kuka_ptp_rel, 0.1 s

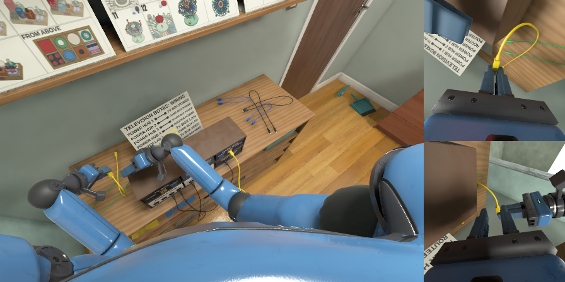R joints -40 16 92 50 -74 5, 396 266 245, -13 86 -49, -52 36 77, 29. L joints 41 -7 132 30 -101 11, 417 360 236, 58 -16 -80, -47 74 -49, 10. Torso joints 742. Base. Camera 98 -11 873, 52 -9 -85, -17 -99 0

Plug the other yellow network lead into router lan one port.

R: PTP_REL {A1 0.17, A2 0.58, A3 -1.52, A4 2.28, A5 0.91, A6 -0.65}
L: PTP_REL {A1 0.23, A2 -0.53, A3 1.02, A4 0.56, A5 -0.10, A6 2.22}
L: GRIP(0.0)
